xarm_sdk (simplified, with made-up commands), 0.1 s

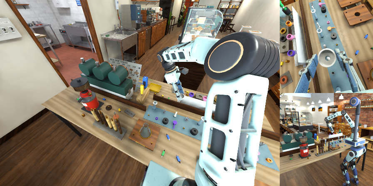R 513 111 284, -2 -54 -84, -100 5 -1, 55. Base. Head 25 44. Camera -6 170 724, 65 30 -69, 42 -91 0
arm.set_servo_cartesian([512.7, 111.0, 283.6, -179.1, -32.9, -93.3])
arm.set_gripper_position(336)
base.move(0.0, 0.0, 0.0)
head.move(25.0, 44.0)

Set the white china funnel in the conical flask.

arm.set_servo_cartesian([467.0, 140.4, 277.6, -179.9, -32.7, -101.3])
arm.set_gripper_position(273)
base.move(-0.1, 0.0, 0.0)
